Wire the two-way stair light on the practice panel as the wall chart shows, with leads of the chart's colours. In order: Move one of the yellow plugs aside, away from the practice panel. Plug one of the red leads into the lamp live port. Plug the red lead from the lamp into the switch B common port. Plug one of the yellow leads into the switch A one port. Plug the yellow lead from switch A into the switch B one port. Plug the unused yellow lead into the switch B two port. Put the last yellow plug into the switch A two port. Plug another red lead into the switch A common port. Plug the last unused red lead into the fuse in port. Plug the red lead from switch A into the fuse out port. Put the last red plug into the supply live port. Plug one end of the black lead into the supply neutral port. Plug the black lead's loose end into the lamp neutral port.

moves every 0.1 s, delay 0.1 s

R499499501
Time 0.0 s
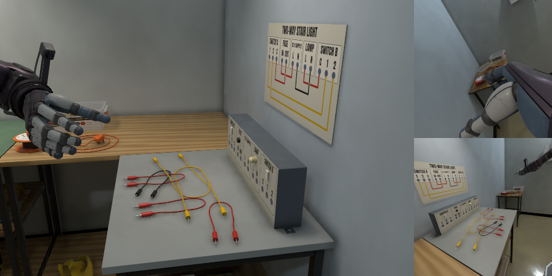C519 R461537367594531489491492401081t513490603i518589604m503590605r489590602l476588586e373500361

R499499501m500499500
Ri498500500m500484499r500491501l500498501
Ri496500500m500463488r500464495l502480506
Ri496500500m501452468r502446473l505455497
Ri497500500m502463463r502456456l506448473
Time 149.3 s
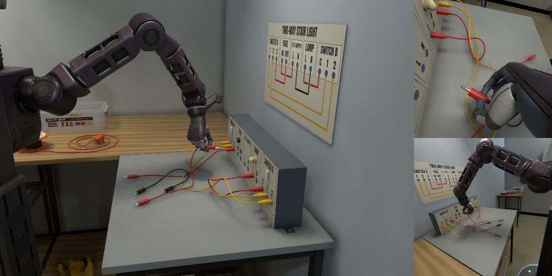C519 R505605522538590523474534410002t515528590i516547592m506538553r491535547l482535543e459510502

R517513512503478500500e509514497
R515513508503482500500
R514513505503486500500
R512511502502489500500
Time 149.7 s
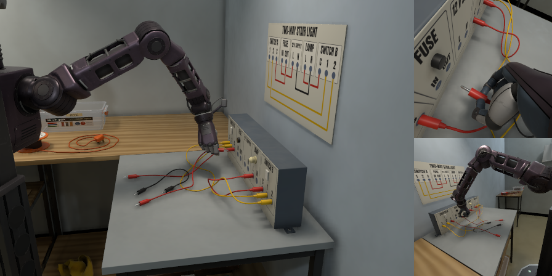C519 R512610528528588538504538408002t515528590i516547592m506538553r491535547l482535543e463516501

R509509501501492500500
R505506501501495500500
R503503500501497500500
hold
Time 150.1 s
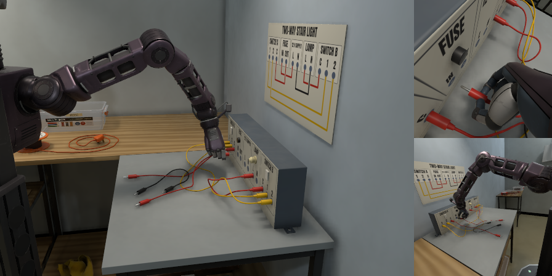C519 R516614529522588543515540410002t515528590i516547592m506538553r491535547l482535543e466521499

hold
hold
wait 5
R500499500
R501499500
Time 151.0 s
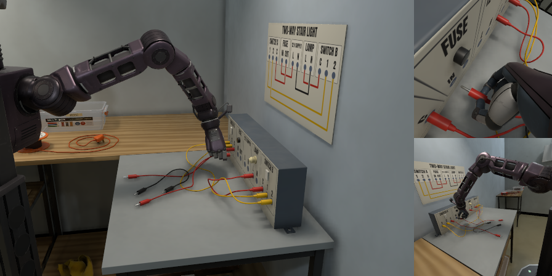C519 R516615529522587543516541410002t515528590i516547592m506538553r491535547l482535543e466521498

R504499500
R506499501500500501500
R507500502
R506500502
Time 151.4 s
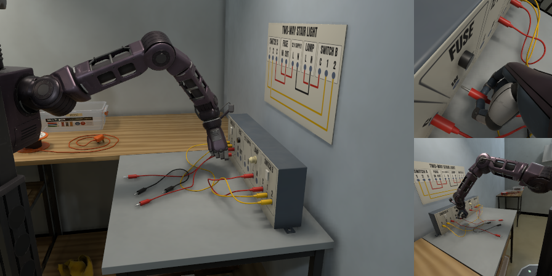C519 R518614529521588543516541410002t515528590i516547592m506538553r491535547l482535543e467522498

R505499501
hold
R500499500
hold
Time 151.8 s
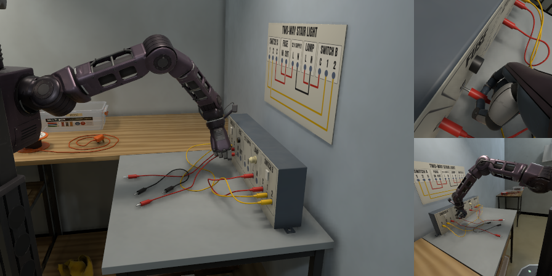C519 R520615530521588543516541410002t515528590i516547592m506538553r491535547l482535543e467524498

hold
hold
hold
hold
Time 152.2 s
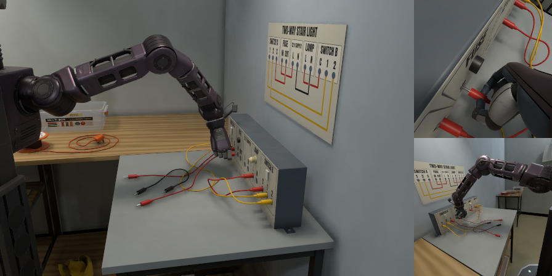C519 R520615530521588543516541410002t515528590i516547592m506538553r491535547l482535543e467524498

R501499500t503522486i505479483r500501500
R503499500t503524483i506478480
R505499501t504526482i506476479
R507499503
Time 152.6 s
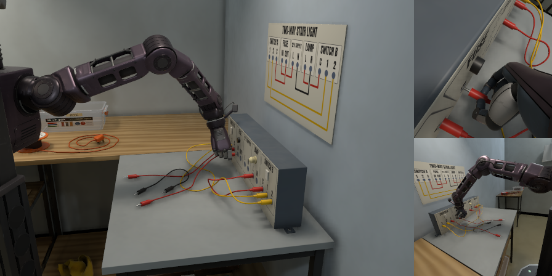C519 R521614530521588543516541410002t514529590i515547591m506538553r491536547l482535543e468525498

R508499504t505525483
R508499504
R508498505r500500499
R509498505
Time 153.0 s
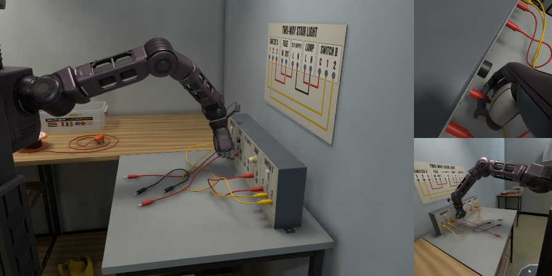C519 R523614530521588543515540410001t513530590i515548592m506538553r491536547l482535543e468527498

R509499505
hold
hold
hold
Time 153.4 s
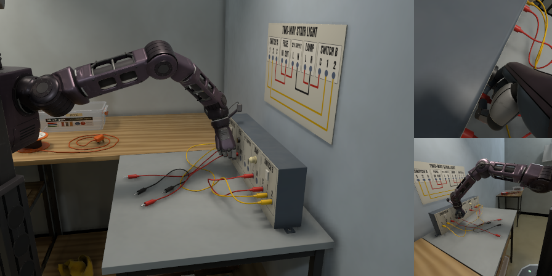C519 R524614531521588543515541410000t512530590i515549592m506538553r491536547l482535542e469529498

hold
hold
R502498502
R500499501
R499499500
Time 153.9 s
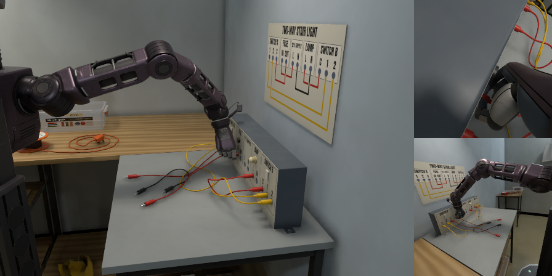C519 R524614531521588543515541410000t512530590i515549592m506538553r491536547l482535542e469528498

R497499500
R497500499
R497500499
hold
